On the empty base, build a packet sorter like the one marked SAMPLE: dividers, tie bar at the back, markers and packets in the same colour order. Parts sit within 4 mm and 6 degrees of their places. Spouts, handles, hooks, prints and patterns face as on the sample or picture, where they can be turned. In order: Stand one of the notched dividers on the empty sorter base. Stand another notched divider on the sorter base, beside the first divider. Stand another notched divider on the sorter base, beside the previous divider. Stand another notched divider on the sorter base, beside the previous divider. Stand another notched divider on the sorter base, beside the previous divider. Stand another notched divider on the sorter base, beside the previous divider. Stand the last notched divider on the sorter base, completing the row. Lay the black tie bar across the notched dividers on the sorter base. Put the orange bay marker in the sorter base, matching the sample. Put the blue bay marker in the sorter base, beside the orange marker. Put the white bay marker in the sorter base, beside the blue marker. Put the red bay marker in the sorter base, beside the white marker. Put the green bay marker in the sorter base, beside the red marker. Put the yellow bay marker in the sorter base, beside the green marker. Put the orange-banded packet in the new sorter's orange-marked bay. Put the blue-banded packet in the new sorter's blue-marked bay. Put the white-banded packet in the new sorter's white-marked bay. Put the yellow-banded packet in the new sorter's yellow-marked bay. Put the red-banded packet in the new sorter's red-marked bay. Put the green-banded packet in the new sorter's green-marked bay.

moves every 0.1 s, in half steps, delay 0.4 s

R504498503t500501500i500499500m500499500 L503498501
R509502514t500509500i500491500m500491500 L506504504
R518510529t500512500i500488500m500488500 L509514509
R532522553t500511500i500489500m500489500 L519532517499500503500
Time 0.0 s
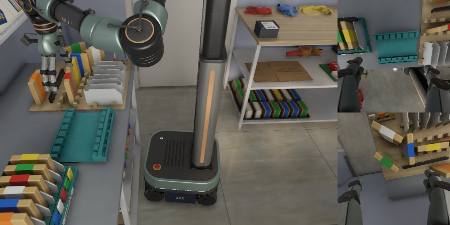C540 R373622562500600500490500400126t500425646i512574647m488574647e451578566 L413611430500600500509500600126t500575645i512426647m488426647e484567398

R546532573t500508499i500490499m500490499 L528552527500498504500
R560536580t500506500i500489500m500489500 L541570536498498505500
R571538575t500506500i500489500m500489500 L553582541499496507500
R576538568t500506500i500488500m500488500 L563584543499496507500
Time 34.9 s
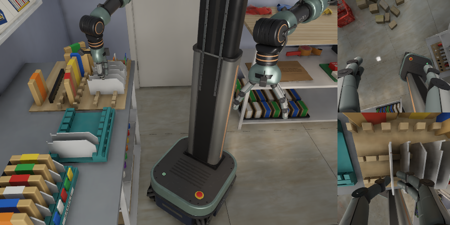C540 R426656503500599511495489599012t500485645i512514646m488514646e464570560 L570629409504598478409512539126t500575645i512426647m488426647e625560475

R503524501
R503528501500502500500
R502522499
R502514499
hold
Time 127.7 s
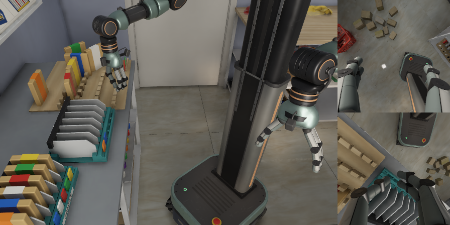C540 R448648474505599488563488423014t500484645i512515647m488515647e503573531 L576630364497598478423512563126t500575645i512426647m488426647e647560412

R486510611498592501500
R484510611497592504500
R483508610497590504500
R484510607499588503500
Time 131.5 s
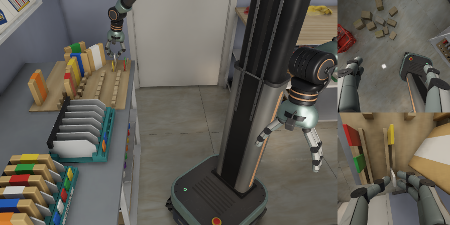C540 R425670577480598506402481496014t500484645i512515647m488515647e485558542 L575629365498598478423512563126t500575645i512426647m488426647e647560412

Rt500504501i500494500m500495500
Rt500504500i500494500m500495500
Rt500502500i500494500m500495500
Rt500504498i500497498m500497498
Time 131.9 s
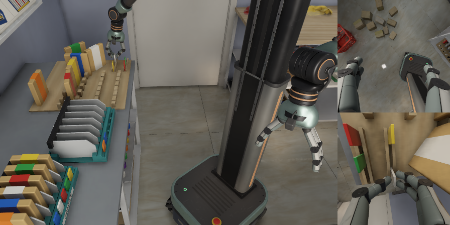C540 R425670577480598506402481495005t500488645i512510647m488510647e485558542 L576629365497598478423512563126t500575645i512426647m488426647e647560412

Rt500508496i500495497m500495497
Rt500512494i500493496m500493496
Rt500511495
Ri500492497m500492497
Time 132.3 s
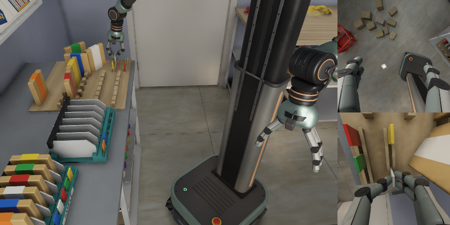C540 R425670577480598506402480495002t500488646i512507648m488508647e485558543 L576629365497598478423512563126t500575645i512426647m488426647e647560412

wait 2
R498472501
R499450498500498500500
R508436483500486500500
R517442461500476500500
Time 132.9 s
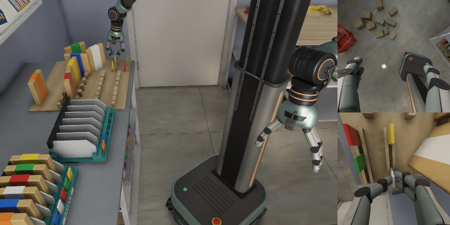C540 R425670577480598506402481495000t500490645i512507647m488507646e485558542 L575629365497598478423512563126t500575645i512426647m488426647e647560412

R527456432499460498500
R537474405499444498500
R541486390497432499500
R538494389497430499500
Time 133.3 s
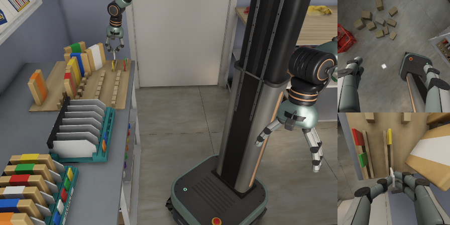C540 R426661575480598505402481489000t500490645i512507647m488507646e491545557 L575629365498597478423512563126t500575645i512426647m488426647e647560412

R536498388500430500500
R531500388500430500500
R527500388499430498500
R521498386497428499500
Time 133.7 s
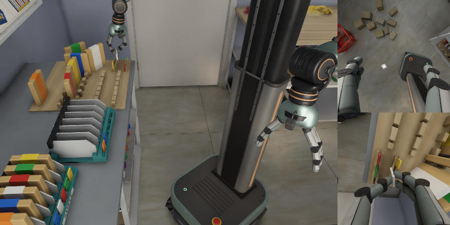C540 R433656557480598497414481452000t500490645i512507647m488507646e492535562 L576629365497597478423512563126t500575645i512426647m488426647e647560412

R518498383498428501500
R515498387500430500500
R512498386500430500500
R511498387499430498500
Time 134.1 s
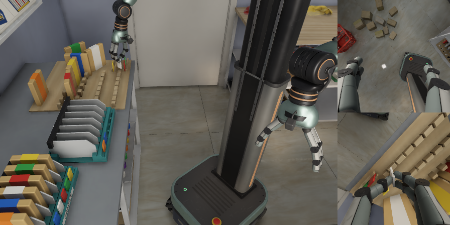C540 R439656533485598488448481417000t500490645i512507647m488507646e495539561 L576629365497597478423512563126t500575645i512426647m488426647e647560412

R511500382499428498500
R511500384500428500500
R510500385498430501500
R507498384498428501500
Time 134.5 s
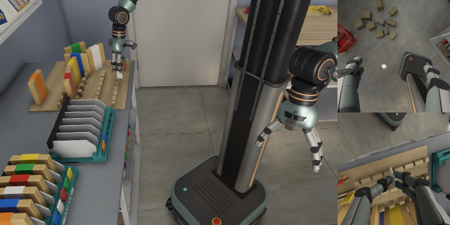C540 R442656510492598482495481402000t500490645i512507647m488507646e499552554 L576629365497598478423512563126t500575645i512426647m488426647e647560412

R503498386500430500500
R501500385500428500500
R495500383500428500500
R494500384500428500500
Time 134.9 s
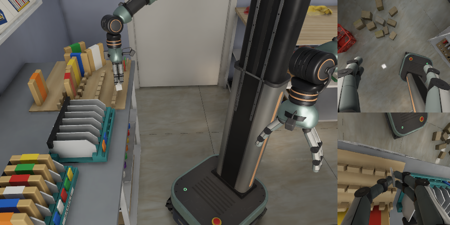C540 R444657486503598479543480412000t500490645i512507647m488507646e501568537 L576629364497598478423512563126t500575645i512426647m488426647e647560412

R489500383500430500500
R485500385500430500500
R484502390500434500500
R487506407501442502500
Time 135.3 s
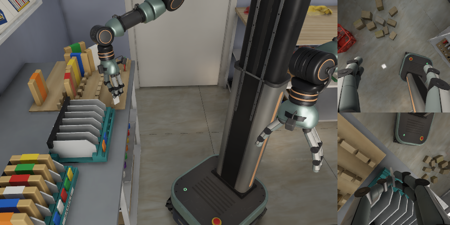C540 R444657462512598483581480445000t500490645i512507647m488507646e499580512 L576629364497598478423512563126t500575645i512426647m488426647e647560412

R491514429499458503500
R494520459498474501500
R498516486500488500500
R500506496
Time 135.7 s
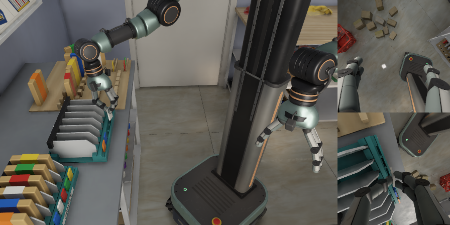C540 R441658439519598491597480488000t500490645i512507647m488507646e492580485 L575630364497598478423512563126t500575645i512426647m488426647e647560412

hold
hold
hold
hold
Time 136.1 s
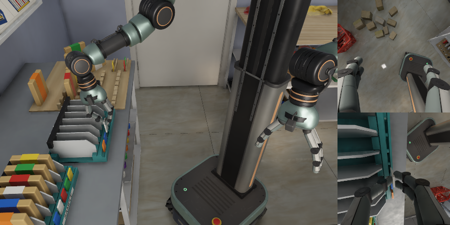C540 R440661431520598495598480505000t500490645i512507647m488507646e489578478 L575630364497598478423512563126t500575645i512426647m488426647e647560412

hold
R500500504
hold
hold
hold
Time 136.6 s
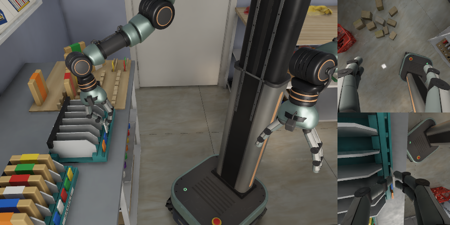C540 R439661431520598494598480505000t500490645i512507647m488507646e489578478 L575630364498598478423512563126t500575645i512426647m488426647e647560412

R501508502498500501500
R499518503497498504500
R501524502497498504500i500491496
R503524501
R503526501
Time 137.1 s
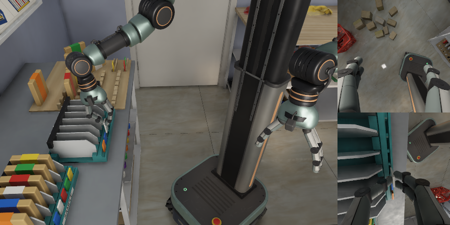C540 R439662431520598494598480505000t500490645i512507647m488507646e489578478 L575630364497598478423512563126t500575645i512426647m488426647e647560412

R503524501
R503514501
hold
hold
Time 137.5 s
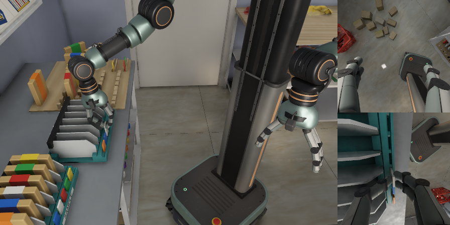C540 R439667432519598493598482506000t500490645i512507647m488507646e488577477 L575630364497598478423512563126t500575645i512426647m488426647e647560412

hold
Rt500505498i500496498m500496498
R501498502t500501500i500499500m500499500
Rt500498500i500502500m500502500
